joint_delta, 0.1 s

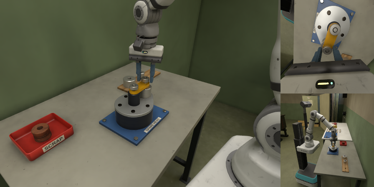R joints 0 12 119 -1 48 -125, 486 1 155, 1 -1 -100, 81 58 0, 36. Torso joints 462. Base. Camera 73 395 432, 64 -57 -52, -66 -75 2

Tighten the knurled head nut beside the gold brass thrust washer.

R501499502503498212489 B500500500
